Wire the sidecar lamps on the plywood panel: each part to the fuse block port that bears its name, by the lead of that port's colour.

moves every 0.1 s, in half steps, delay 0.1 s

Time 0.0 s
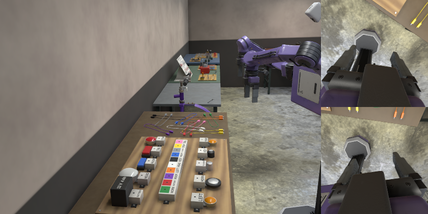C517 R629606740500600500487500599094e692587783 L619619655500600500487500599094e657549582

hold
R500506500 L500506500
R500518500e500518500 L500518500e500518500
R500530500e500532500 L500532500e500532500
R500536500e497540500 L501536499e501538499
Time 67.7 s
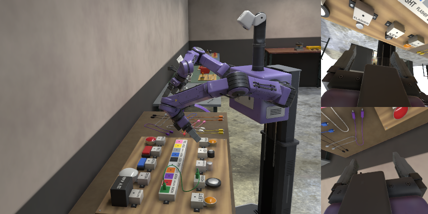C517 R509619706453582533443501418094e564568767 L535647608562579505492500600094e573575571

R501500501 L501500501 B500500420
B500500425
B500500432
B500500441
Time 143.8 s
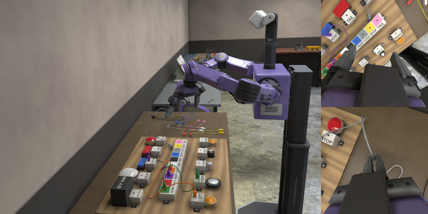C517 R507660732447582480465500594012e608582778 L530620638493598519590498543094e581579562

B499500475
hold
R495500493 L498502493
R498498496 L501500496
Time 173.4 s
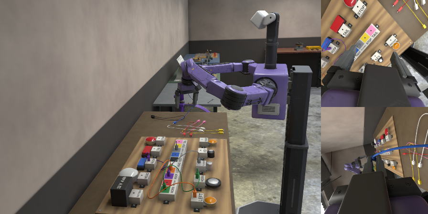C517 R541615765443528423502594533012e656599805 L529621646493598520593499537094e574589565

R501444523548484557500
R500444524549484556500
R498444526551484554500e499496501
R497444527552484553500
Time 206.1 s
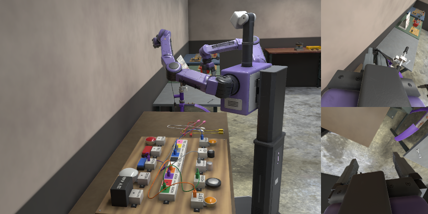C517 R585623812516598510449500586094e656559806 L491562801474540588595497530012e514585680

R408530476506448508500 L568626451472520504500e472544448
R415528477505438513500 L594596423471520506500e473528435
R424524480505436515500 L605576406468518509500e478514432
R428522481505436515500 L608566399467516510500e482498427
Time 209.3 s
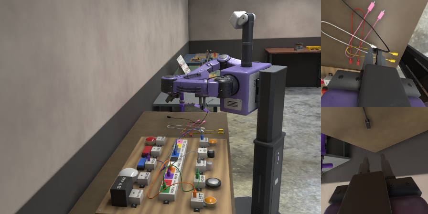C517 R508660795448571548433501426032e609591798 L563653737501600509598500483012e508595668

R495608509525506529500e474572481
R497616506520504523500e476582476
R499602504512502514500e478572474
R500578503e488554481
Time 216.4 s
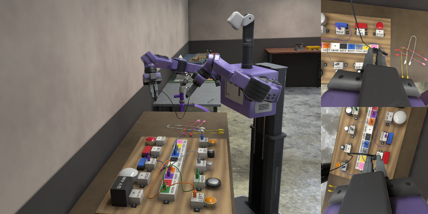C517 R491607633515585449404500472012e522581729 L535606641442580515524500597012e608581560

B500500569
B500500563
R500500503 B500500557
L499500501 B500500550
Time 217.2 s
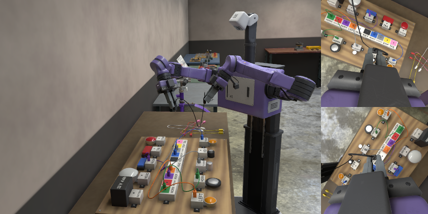C517 R515607592530585456417500444012e515581696 L554606614440580496493500600012e645581558

L499498501 B500500512
R497500503 L497498503
hold
hold
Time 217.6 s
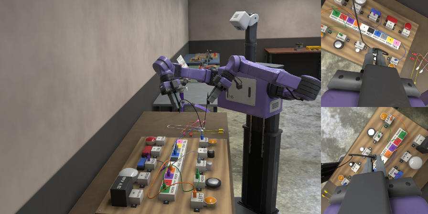C517 R517607590531585457419500442012e515581694 L556606612440580495491500600012e648580559

hold
hold
hold
R499512504 L499510504
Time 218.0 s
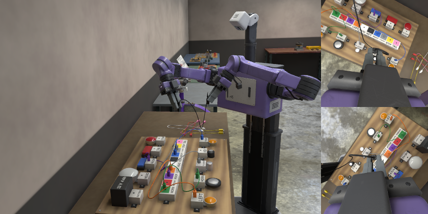C517 R517607590531585457418500442012e515581694 L556606612440580495491500600012e648580559

R495528509 L496526507
R488564519 L491560516
R483596525 L486590525e470538497
R478622534 L479622535e456552498
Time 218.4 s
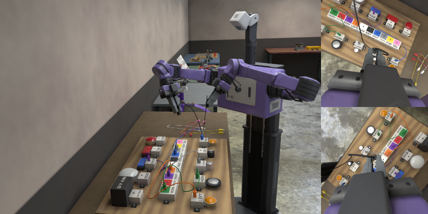C517 R515616593531585457418500442012e512585698 L554614614440580495491500600012e645583558

R476632535500502500500 L475638539e449564500
R478634536 L475646539e448570504
R479632535 L479646538e449576508
R482630532e491540522 L483638533e457576512
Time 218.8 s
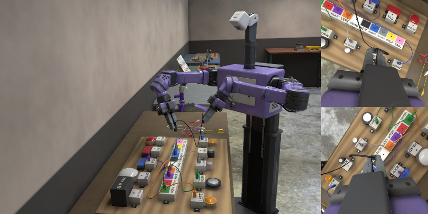C517 R511640599531585456418500443012e508596706 L550640621440580495491500600012e636595559

R484622526e494560524 L486624528500502500500e467570513
R490598517 L491594516
R493570510 L496564507
R497534503 L500532503
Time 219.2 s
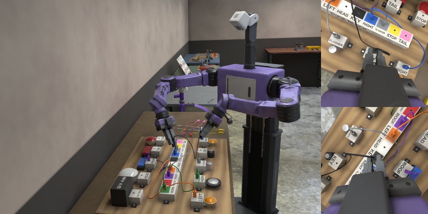C517 R509659603531585456418500443012e508605709 L548658625440580495492500600012e631606561

L501512501
hold
hold
hold
R500514500 L499514499
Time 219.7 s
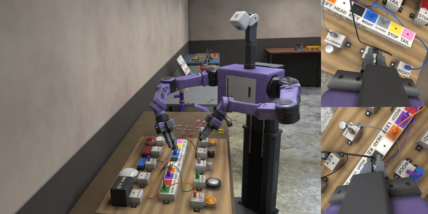C517 R509661603530585456418500443012e508605709 L548660625440580495492500600012e631606561

R500530500 L499530499
R500544500 L500546497
R500546500 L499548499
R500542500 L500542500e503528503
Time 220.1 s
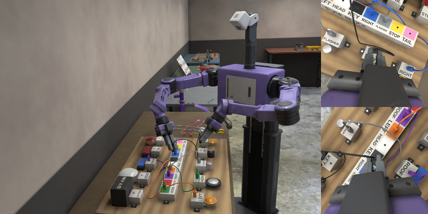C517 R509666603531585456418500443012e508608708 L548665625440580495492500600012e631609562

R500534500 L500532500
R500528500 L501528501
R501524501 L500524500
R501516501
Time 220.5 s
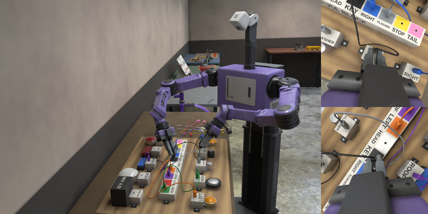C517 R509672603531585456418500443012e509610707 L547671625440580495492500600012e631613562

R500512500500500500500 L500514500
R500512500
hold
hold
L500520500
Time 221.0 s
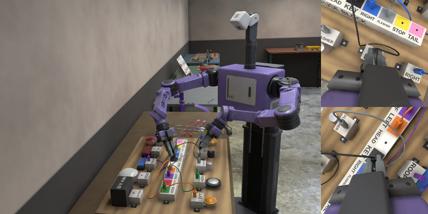C517 R509672603530584455418499443012e508610708 L548671625439579494492500600012e631613562

L500528500
L500536500
L499542499
L497540500
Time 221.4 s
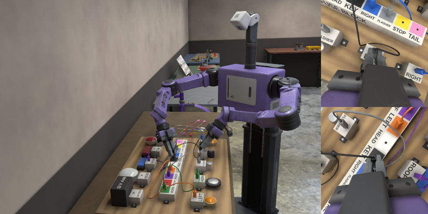C517 R509672603530584455418499443012e508610708 L548672625437578494492501600012e631614562

hold
hold
hold
hold
R500522500 L496526499
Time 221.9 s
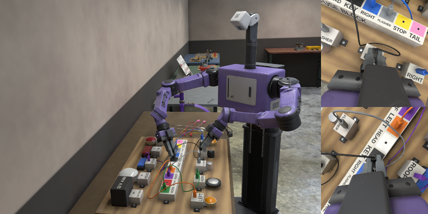C517 R509672603530584455418499443012e508610708 L548673625437578494492501600012e632615562

R500532500e504518496 L496518499
R500542500 L496512499
R500550500 L496508499
R500548500
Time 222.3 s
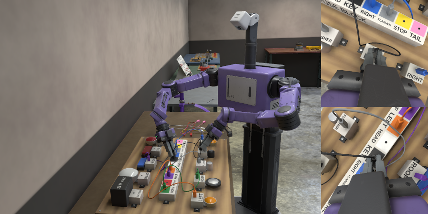C517 R509673603531583454418499443012e509612708 L548673625439579494491501600012e631614562

R501546499 L496506499503500497500
hold
hold
hold
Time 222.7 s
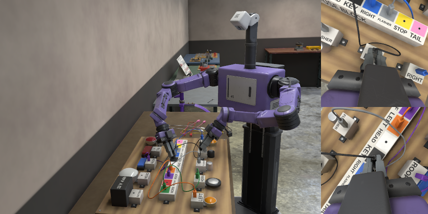C517 R509674603531583453418499443012e509613708 L548673625439579494491501600012e631614562

R500544497
R500544497
R500546497
hold
hold
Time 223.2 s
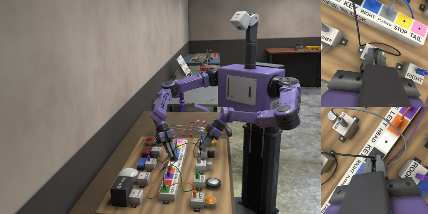C517 R509674603531583454418499443012e509613708 L548673625439579494491501600012e631614562

R501534499 L496504499
R501524499 L496502499
R500512497 L496500499
R500502497
R500500497 L496498499
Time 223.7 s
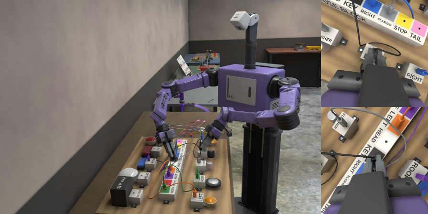C517 R509674603531584455418500443012e509612708 L548673625440580494491500600012e631613562

hold
hold
hold
R501502499500500500520 L497500500501500501520
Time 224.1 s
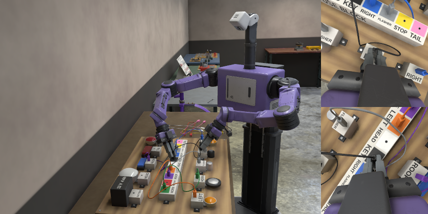C517 R509674603531585456418500443012e509611707 L548673625440580495491500600012e631613562

hold
L500502500
hold
R500498500 L501498499
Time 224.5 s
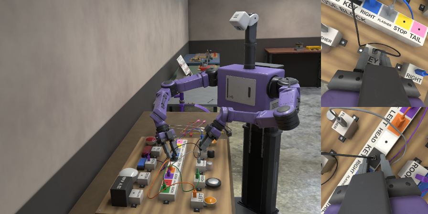C517 R509674603531585456418500443032e509611707 L547673625440580495491500600032e631613562

R499488501499500501500 L503484500e504498498
R496470502494500503500 L507462498e507486495
R492430506487496505500e492480533 L514420499e509462490
R488390513483494509500e487468547 L521386500500500497500e511434488
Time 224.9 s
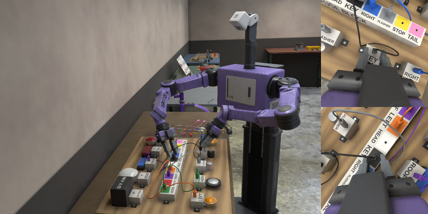C517 R508669603529584454418497443032e508609710 L548667624440580495491499600032e632611561

R486362528484488518500e487452556 L525384499497504489500e508426488
R486360542490484526500e488438554 L529406494495508476500
R485386562509476535500e495434541 L529438489491514465500e497456497
R485418576526470543500 L529460486489518455500
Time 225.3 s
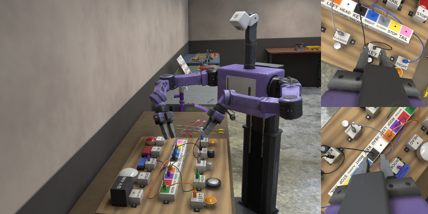C517 R506646610522585451425482436032e506600719 L553649623449586495496503600032e633599560

R484446586539466549500 L529474483489520450500e474438514
R483464590543466550500 L532480480489522444500
R482470591545466552500 L536482476489524441500
R482468591545466554500 L538482473487524440500
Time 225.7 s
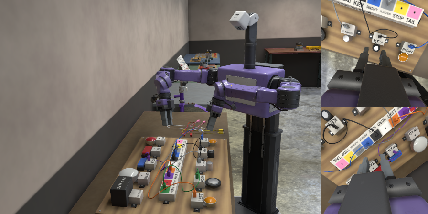C517 R503637625501597476446480418032e507589722 L559645620478597494511509599032e628588563

R482466591545466554500 L541484467487526437500e459456530
R482464591545466554540 L544486464486526436540
R481462596542466555540 L543488461485526433540
R479458600539466555540e512466543 L543488461484526431540
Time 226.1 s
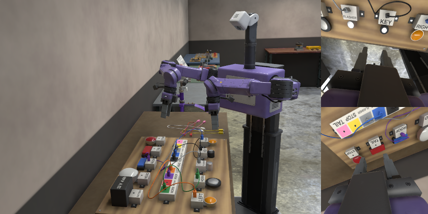C517 R500630642471596498471490405072e509580726 L566642614515598486530509595068e622580568

R481452610534470549522e513478566 L545486457484526431526
R483448614526476543500e515492581 L546484455486526436500
R486456596514488529500 L542486454489522450500
R492470568506496517500 L536488457491514465500
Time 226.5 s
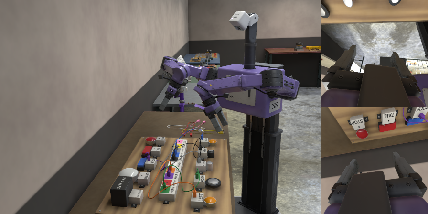C517 R497621662445583506488499401094e511578740 L575639605549582472548501588094e615572576

R496486534 L524492471495508482500
R499496513503500503500 L513496482
hold
R499500501
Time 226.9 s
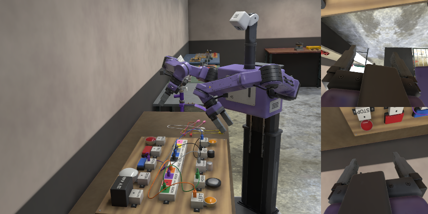C517 R496620665443582507488500401094e512578744 L577639602553579470550499586094e616570576

hold
hold
B500500496
B500500489
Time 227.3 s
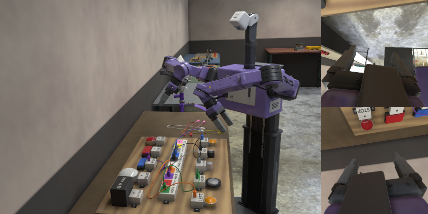C517 R496620665443582507488500401094e512578744 L577639602553579470550499586094e616570576

B500500479
L499500501 B500500470
L497500503 B500500461
R500500503 B500500453
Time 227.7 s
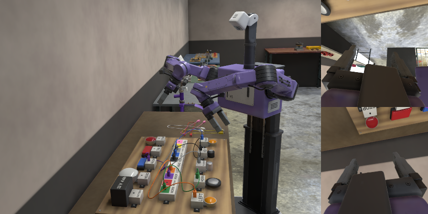C517 R495620676444582511480500402094e517578753 L571639607550579466557499582094e607570578

R500500503500502500500 B500500445
B500500439
B500500433
L500500503 B500500427
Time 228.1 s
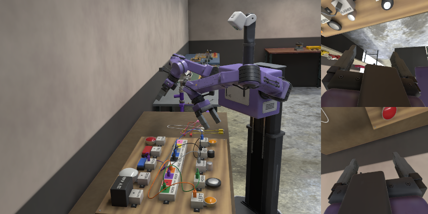C517 R495620699447582521464500407094e530578771 L558639618544579458570499572094e590570584

R501500501 B500500422
B500500418
B500500415
R501498501 B500500412
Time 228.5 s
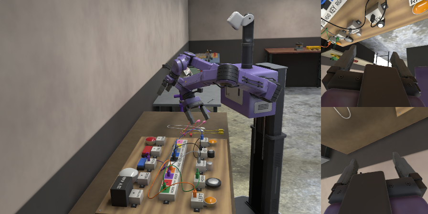C517 R501620729453582532444500417094e551578792 L544639636534579449584499554094e567570596

B500500411
B500500411
B500500411
B500500412
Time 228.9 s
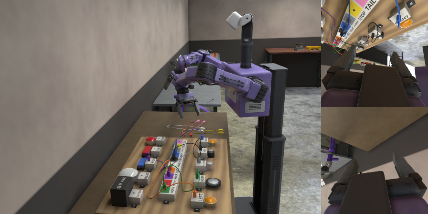C517 R516620761462582543425500434094e580578809 L535639660520579442595499532094e547570615

B500500414
B500500417
B500500421
B500500427
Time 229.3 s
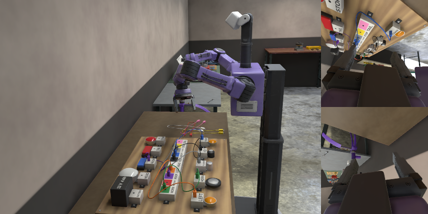C517 R536620786473582551412500453094e610578817 L531639683506579439600499509094e532570637

B500500433
B500500439
R499500499 B500500445
R499500499 B500500453
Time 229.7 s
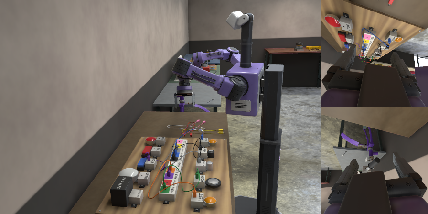C517 R555620801483582554405500470094e633578819 L532639701495579439600500491094e525570655

B500500461
B500500470
R497500497 L498500496 B500500479
B500500488
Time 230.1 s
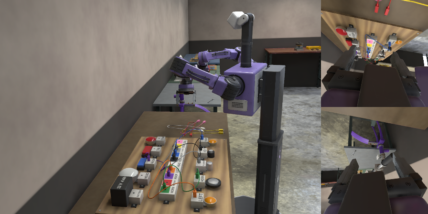C517 R566620807488582556402500479094e645578818 L534639710489579440598500482094e523570665

R497500497
hold
hold
hold
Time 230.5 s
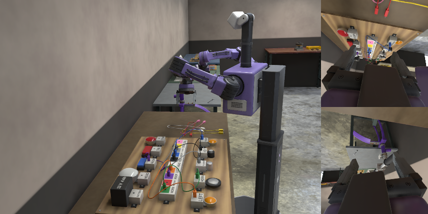C517 R566620808488582556402500479094e646578818 L534639710489579440598499481094e522570665

L500510500500500500460
L498528496497500500460
L494564489485500502460
L491598483472498504462e500558554
